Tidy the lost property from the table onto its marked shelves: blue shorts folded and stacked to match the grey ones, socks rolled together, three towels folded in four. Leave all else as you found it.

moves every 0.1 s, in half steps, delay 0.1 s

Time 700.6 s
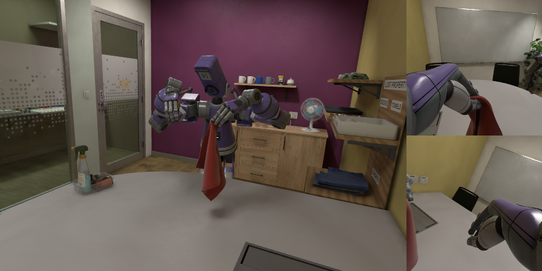C513 R471545520516592464487465407003t515538625i521556625m504556626r487556621e438564603 L514544511434575493526531591000t515462625i522448626m504449627r488453622e606549579

hold
hold
hold
hold
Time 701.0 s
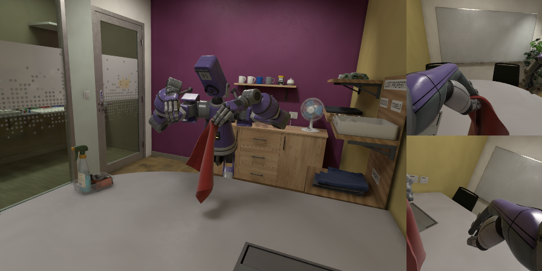C513 R471545520516592464487465407003t515538625i521556625m504556626r487556621e438564603 L514544511434575493526531591000t515462625i522448626m504449627r488453622e606549579

hold
hold
hold
hold
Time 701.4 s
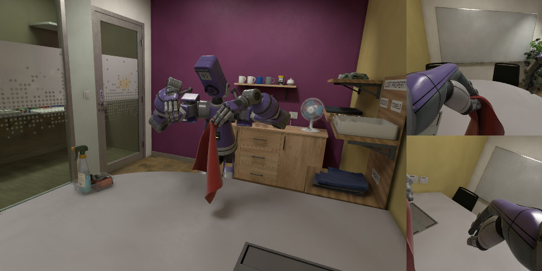C513 R471545520516592464487465407003t515538625i521556625m504556626r487556621e438564603 L514544511434575493526531591000t515462625i522448626m504449627r488453622e606549579

hold
hold
hold
hold
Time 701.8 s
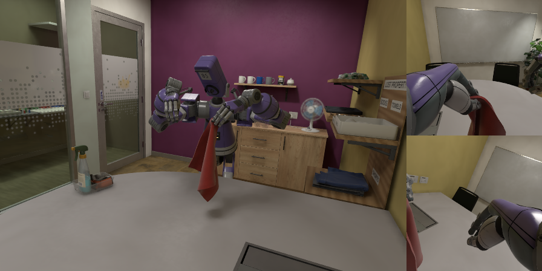C513 R471545520516592464487465407003t515538625i521556625m504556626r487556621e438564603 L514544511434575493526531591000t515462625i522448626m504449627r488453622e606549579

hold
hold
hold
hold
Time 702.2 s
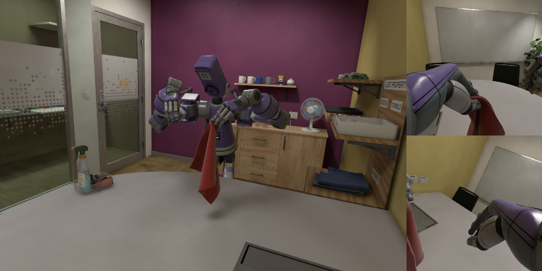C513 R471545520516592464487465407003t515538625i521556625m504556626r487556621e438564603 L514544511434575493526531591000t515462625i522448626m504449627r488453622e606549579

hold
hold
hold
hold
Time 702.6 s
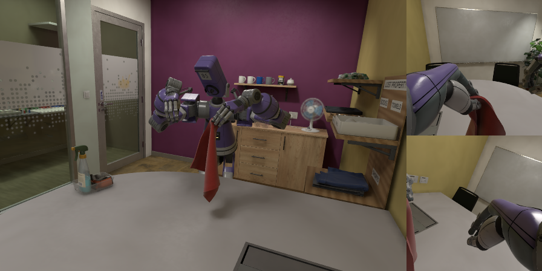C513 R471545520516592464487465407003t515538625i521556625m504556626r487556621e438564603 L514544511434575493526531591000t515462625i522448626m504449627r488453622e606549579

hold
hold
hold
hold
